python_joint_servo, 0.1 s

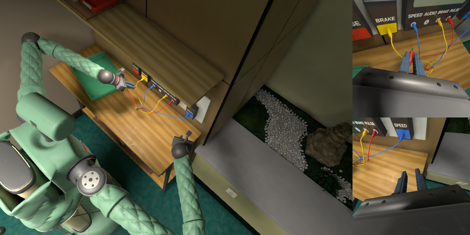R joints 99 88 -101 140 -118 47 36, 606 -340 227, 66 33 -68, 45 -89 0, 22. L joints 94 64 -100 138 -136 51 60, 654 165 208, 66 -40 -64, -51 -86 0, 11. Torso joints 616. Base. Camera 21 -647 1501, 44 29 -85, 68 -73 10
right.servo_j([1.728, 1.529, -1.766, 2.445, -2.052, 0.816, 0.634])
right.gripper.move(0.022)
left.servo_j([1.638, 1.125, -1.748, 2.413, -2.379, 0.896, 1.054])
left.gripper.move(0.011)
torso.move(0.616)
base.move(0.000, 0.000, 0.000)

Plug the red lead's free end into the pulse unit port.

right.servo_j([1.724, 1.529, -1.770, 2.445, -2.059, 0.813, 0.636])
left.servo_j([1.622, 1.144, -1.741, 2.398, -2.442, 0.987, 1.170])
left.gripper.move(0.000)
torso.move(0.618)
